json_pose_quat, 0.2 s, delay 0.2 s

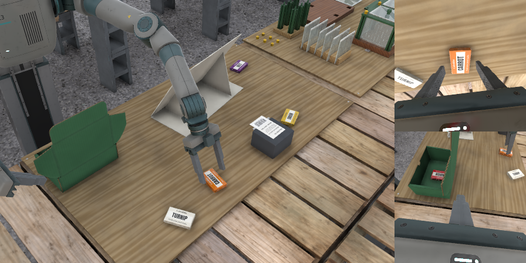R 692 -192 152, -10 70 -71, 99 13 0, 0. L 907 310 42, 40 3 -92, -9 100 0, 84. Base. Camera 1588 -306 1083, -57 46 -68, 61 79 2
{"right": {"position": [0.692, -0.192, 0.152], "rotation": [0.290, -0.608, -0.695, -0.251], "gripper": 0.000}, "left": {"position": [0.907, 0.310, 0.042], "rotation": [0.204, -0.042, 0.978, 0.009], "gripper": 0.084}, "base": [0.000, 0.000, 0.000]}

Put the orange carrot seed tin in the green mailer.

{"left": {"position": [0.908, 0.310, 0.026], "rotation": [0.205, -0.042, 0.978, 0.009]}}
